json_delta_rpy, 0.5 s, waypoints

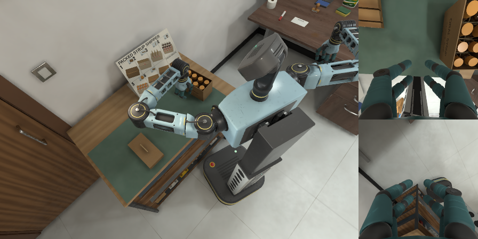R 189 -647 169, 0 0 -100, -95 32 0, 20, tips 19 -18 131, 19 18 131, -19 18 131, -19 -18 131. L 394 172 205, 1 -1 -100, 36 -93 1, 25, tips 19 20 131, 19 -20 131, -19 -19 131, -19 20 131. Base. Camera -236 411 1148, 46 -12 -88, -46 -88 -12

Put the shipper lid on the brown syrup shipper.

{"right": {"position": {"x": -0.3, "y": 0.6, "z": 0.5}, "rotation": {"roll": -0.2, "pitch": 0.0, "yaw": 0.0}, "index": {"index_x": 0.0, "index_y": 0.1, "index_z": -0.1}, "middle": {"middle_x": 0.0, "middle_y": 0.1, "middle_z": 0.0}, "ring": {"ring_x": 0.0, "ring_y": -0.1, "ring_z": -0.1}}, "left": {"position": {"x": -69.2, "y": 201.5, "z": -35.4}, "rotation": {"roll": 0.2, "pitch": 0.5, "yaw": -2.0}, "grip": 0.20, "thumb": {"thumb_x": 0.0, "thumb_y": -0.7, "thumb_z": 0.3}, "index": {"index_x": 0.0, "index_y": 0.9, "index_z": 0.0}, "middle": {"middle_x": 0.0, "middle_y": 0.2, "middle_z": -0.2}, "ring": {"ring_x": 0.0, "ring_y": -1.0, "ring_z": 0.0}}, "base": {"forward": 0.2, "left": -0.1, "turn_left": 0.0}}
